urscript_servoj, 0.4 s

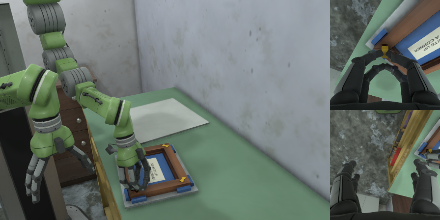R joints -14 32 51 23 130 135 53, 631 -65 205, 0 0 -100, 0 100 0, 126, tips 18 -74 147, 18 74 147, -18 74 147, -18 -74 147. L joints -6 17 45 32 27 -101 -36, 643 156 59, 17 5 -98, -28 96 0, 1, tips 18 7 146, 18 -9 146, -18 -4 145, -18 5 145. Torso joints 778. Base. Camera 1250 -259 653, -68 61 -42, 69 73 -5
servoj([-0.2363, 0.5610, 0.8892, 0.4037, 2.2636, 2.3539, 0.9295]) # right
rq_move(0) # right
set_thumb([0.018, -0.074, 0.147]) # right
set_index([0.018, 0.074, 0.147]) # right
set_middle([-0.018, 0.074, 0.147]) # right
set_ring([-0.018, -0.074, 0.147]) # right
servoj([-0.1061, 0.2941, 0.7806, 0.5595, 0.4762, -1.7671, -0.6290]) # left
rq_move(253) # left
set_thumb([0.018, 0.007, 0.146]) # left
set_index([0.018, -0.009, 0.146]) # left
set_middle([-0.018, -0.004, 0.145]) # left
set_ring([-0.018, 0.005, 0.145]) # left
set_torso([0.778])
set_base([0.000, 0.000, 0.0000])

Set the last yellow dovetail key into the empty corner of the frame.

servoj([-0.2364, 0.5599, 0.8905, 0.4042, 2.2633, 2.3541, 0.9294]) # right
servoj([-0.1055, 0.2990, 0.7635, 0.5556, 0.4678, -1.7477, -0.6370]) # left
rq_move(255) # left
set_thumb([0.018, -0.021, 0.127]) # left
set_index([0.018, 0.032, 0.116]) # left
set_middle([-0.018, 0.033, 0.116]) # left
set_ring([-0.018, -0.031, 0.118]) # left
set_base([0.000, 0.000, -0.0002])
